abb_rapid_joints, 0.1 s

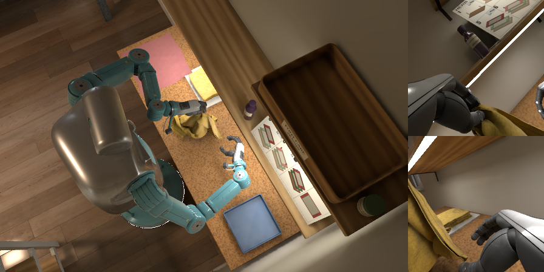R joints 14 28 -9 84 90 -60 -11, 463 -178 109, -17 79 -59, 96 27 8, 45, tips 16 17 124, 21 77 126, 4 78 125. L joints 70 15 -82 130 7 -99 77, 418 -40 312, 44 -14 -88, -84 27 -47, 0, tips 15 -45 122, 20 -57 125, 4 -54 124. Torso joints 385. Base. Camera 108 -497 1698, 17 25 -95, 81 -59 -1
T_ROB_R: MoveAbsJ [14.1,28.1,-8.9,84.0,89.7,-59.7,-11.4], vmax, fine, tool0;
T_ROB_R: g_MoveTo 45.5;
T_ROB_R: Set_thumb [15.6,17.0,124.2];
T_ROB_R: Set_index [20.9,77.3,125.6];
T_ROB_R: Set_middle [4.3,77.6,125.4];
T_ROB_L: MoveAbsJ [70.5,15.3,-82.0,130.5,6.8,-99.5,77.1], vmax, fine, tool0;
T_ROB_L: g_MoveTo 0.0;
T_ROB_L: Set_thumb [15.5,-44.9,121.8];
T_ROB_L: Set_index [19.6,-57.4,125.0];
T_ROB_L: Set_middle [4.3,-54.3,124.0];
Set_torso [385.2];
Set_base [0.0,0.0,0.0];

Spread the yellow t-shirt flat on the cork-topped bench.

T_ROB_R: MoveAbsJ [17.4,25.7,-10.4,78.9,90.1,-60.3,-14.0], vmax, fine, tool0;
T_ROB_R: g_MoveTo 46.6;
T_ROB_R: Set_thumb [15.5,15.4,124.2];
T_ROB_R: Set_index [20.9,77.8,124.6];
T_ROB_R: Set_middle [4.3,76.9,125.4];
T_ROB_L: Set_thumb [18.6,-64.1,112.3];
T_ROB_L: Set_index [19.6,-39.4,117.1];
T_ROB_L: Set_middle [4.8,-47.3,120.6];
